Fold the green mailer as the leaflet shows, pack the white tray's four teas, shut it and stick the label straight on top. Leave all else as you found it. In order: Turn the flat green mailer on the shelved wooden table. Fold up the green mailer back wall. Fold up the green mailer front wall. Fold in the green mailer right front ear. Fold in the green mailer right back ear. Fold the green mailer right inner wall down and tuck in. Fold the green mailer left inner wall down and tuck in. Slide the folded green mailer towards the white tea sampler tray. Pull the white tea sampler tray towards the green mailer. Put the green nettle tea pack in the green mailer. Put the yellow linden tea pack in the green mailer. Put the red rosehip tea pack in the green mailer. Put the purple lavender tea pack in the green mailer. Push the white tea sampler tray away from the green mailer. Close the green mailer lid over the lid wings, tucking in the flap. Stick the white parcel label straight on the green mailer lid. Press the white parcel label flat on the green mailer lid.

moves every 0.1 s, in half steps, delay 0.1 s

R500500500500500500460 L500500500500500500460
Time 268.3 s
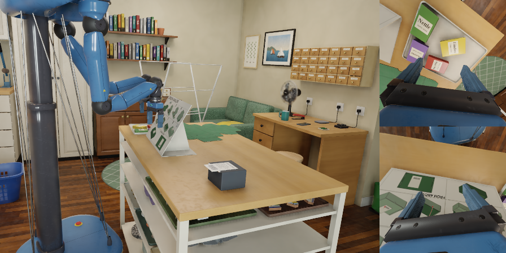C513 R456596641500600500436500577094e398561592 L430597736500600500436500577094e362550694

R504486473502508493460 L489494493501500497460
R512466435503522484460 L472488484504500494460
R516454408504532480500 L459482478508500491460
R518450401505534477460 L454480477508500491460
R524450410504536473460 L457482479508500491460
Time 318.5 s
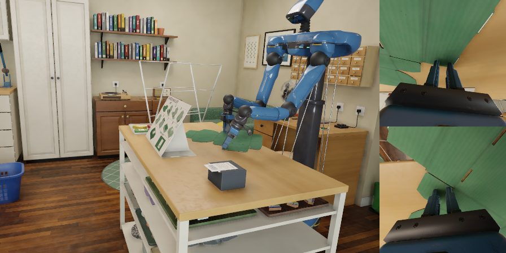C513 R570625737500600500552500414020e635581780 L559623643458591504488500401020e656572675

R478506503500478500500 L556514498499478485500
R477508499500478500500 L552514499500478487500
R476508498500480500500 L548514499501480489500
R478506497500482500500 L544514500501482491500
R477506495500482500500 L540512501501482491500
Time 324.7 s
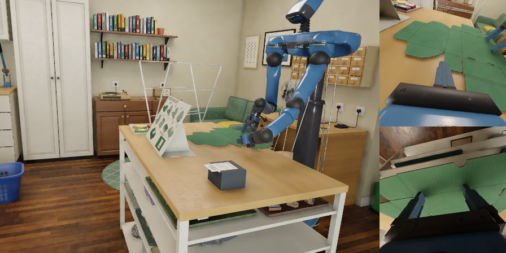C513 R605624728465593486537500407094e664585805 L576615648457539582589500546000e654560651

R498520501
R496518499
R497512499
R498504501
hold
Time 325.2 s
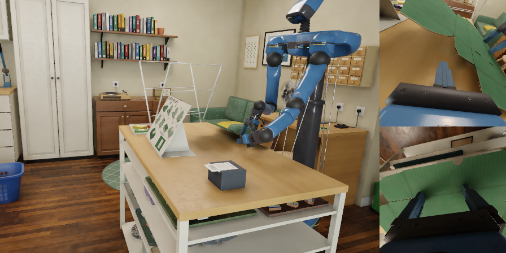C513 R604629728465593486538500407094e664585805 L576615649457539582589500546000e654560652

hold
hold
hold
L498500501
hold
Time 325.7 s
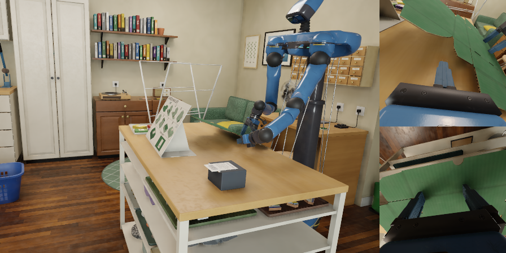C513 R604629728465593486538500407094e664585805 L576615649457539582589500546000e654560652

hold
hold
L490510533502504499500
L480520566504508501500
L477518575505508503500
L479512568503508501500
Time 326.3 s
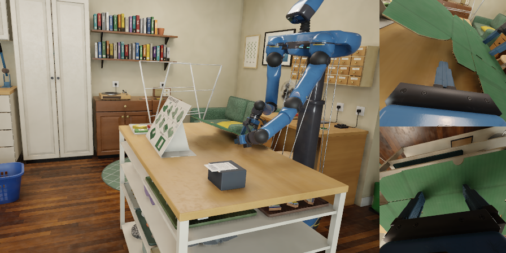C513 R604629728465593486538500407094e664585805 L573618660461536584591500542000e650560656

L480510566503508501500
R500496500 L483508563505506503500
R501472502 L489504537503504501500
R500448494499500503500 L496502512
R486446458494500515500
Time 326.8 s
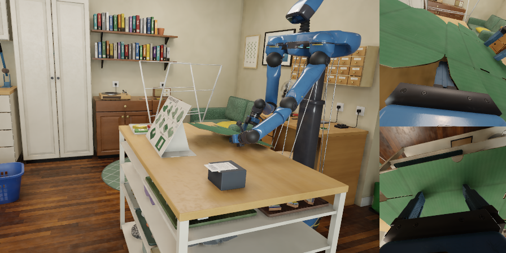C513 R604624728465593486538500407094e664585805 L569620672465534587593500538000e647560660

R471456421489500529500
R461472401486500534500
R454490401487500532500
R459510434491500522500
R470526472
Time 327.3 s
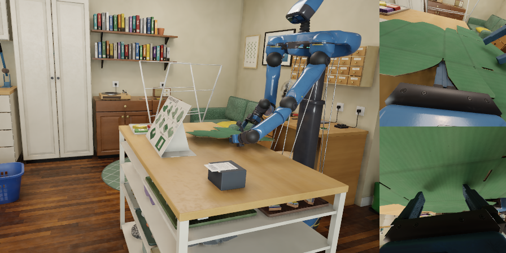C513 R594617705442578477537500407094e657586792 L569620672465534587593500538000e647560660

R481532494
R491528499
R496526499
R494532500
R494532500
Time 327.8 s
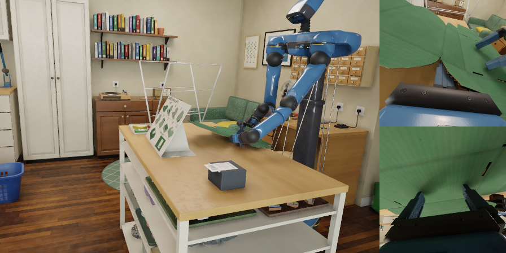C513 R592621704441577476537500407094e657586791 L569620672464534587593500538000e647560660

hold
hold
hold
L506476511504504501500
L518456521509506503500
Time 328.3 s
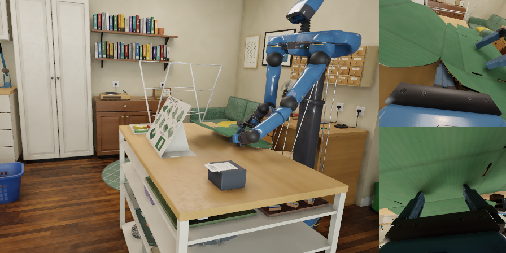C513 R592621704440577476537500407094e657586791 L570619673465534587593500537000e649562661

L530454528512504504500
L539458529514502504500
L546470529511502503500
L548484524507502502500
L548498518
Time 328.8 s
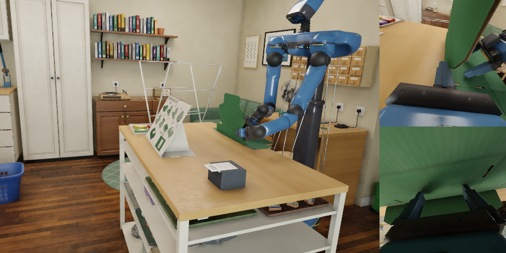C513 R591622704441577476537500407094e657586791 L580610679465526590593501536000e662574669

L546506516
L541512516
L536516513
R496496495498500501500 L482496491500500500500
R497494497
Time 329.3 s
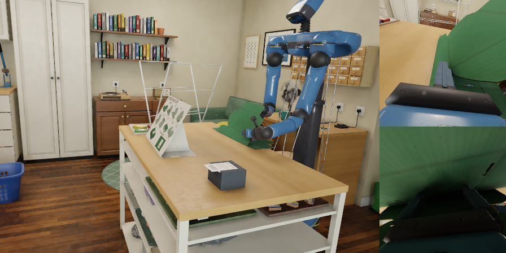C513 R592622704441577475538499407094e657586791 L587610681464525590593501537000e671579675

hold
hold
L503498501
hold
hold
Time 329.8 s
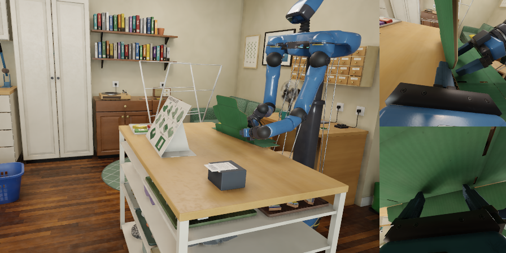C513 R591622704441577475538498407094e657586792 L585610680465525590593501536000e669578674

hold
hold
hold
hold
L498500501
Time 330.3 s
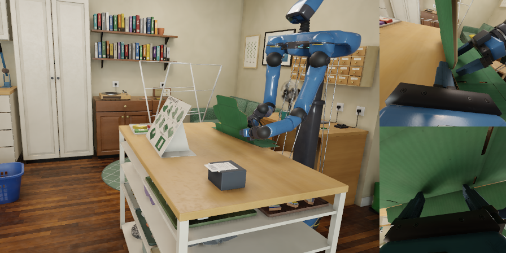C513 R591622704441577475538498407094e657586792 L585610680465525590593501536000e669578674

R497500499500502500500 L494500500
R492500496500504500500 L491500499500502500500
R492500496 L491500497500504500500
R493500498499504498500 L491500497500504500500
R493500498 L491498499498504501500
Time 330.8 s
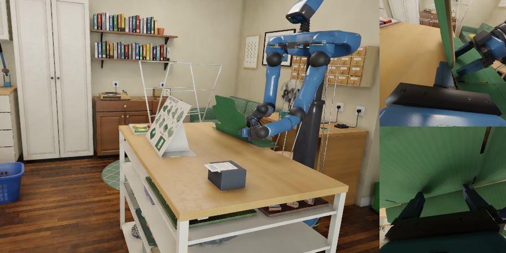C513 R590622703441577476535498406094e656586790 L583610680467525591594501534000e666576672

R493500498500504500500 L489498499498504501500
R493502498 L491500499500504500500
R492500496500504500500 L491500499500504500500
R492500496500504500500 L489500499500504500500
R492500496500504500500 L489500499500504500500
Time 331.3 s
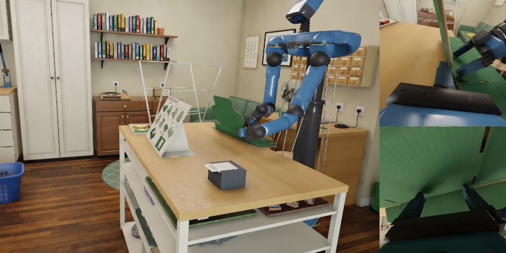C513 R588622702440577478532498405094e655585788 L581610680470525592595502531000e662574670

R493500498 L491498497500504500500
R493500498498504501500 L491500499
R493500498 L489500499500504500500
R494500496500504500500 L491500499
R492500496 L491498497500504500500
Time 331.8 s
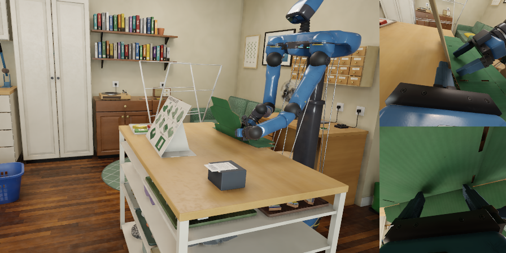C513 R586622701439577481528498404094e654585785 L577610679473525593596502527000e656569667

R493500498500504500500 L491500499
R493500498 L489498499500504500500
R493500498500504500500 L489500499
R493500498 L489498497498504501500
R493500498500504500500 L491500499498504501500
